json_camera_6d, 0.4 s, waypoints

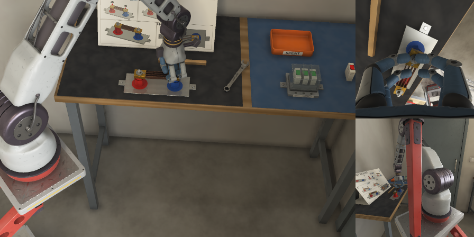R -18 -144 1624, -2 62 78, 37 74 -57, 8, tips 18 -15 130, 18 8 127, -18 14 129, -18 -14 130. Base. Camera 2095, 3 -62 -78
{"arm": {"position": [-0.018, -0.144, 1.624], "rotation": [0.930, -0.273, 0.245, 0.366, 0.736, -0.569], "gripper": 0.008, "thumb": [0.018, -0.015, 0.130], "index": [0.018, 0.008, 0.127], "middle": [-0.018, 0.014, 0.129], "ring": [-0.018, -0.014, 0.130]}, "base": [0.000, 0.000, 0.000]}

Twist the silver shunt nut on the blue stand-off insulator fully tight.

{"arm": {"position": [-0.024, -0.140, 1.622], "rotation": [0.931, -0.270, 0.246, 0.364, 0.736, -0.571], "gripper": 0.025, "thumb": [0.018, -0.016, 0.131], "index": [0.018, 0.023, 0.132], "middle": [-0.018, 0.017, 0.130], "ring": [-0.018, -0.017, 0.130]}, "base": [0.000, 0.000, 0.000]}
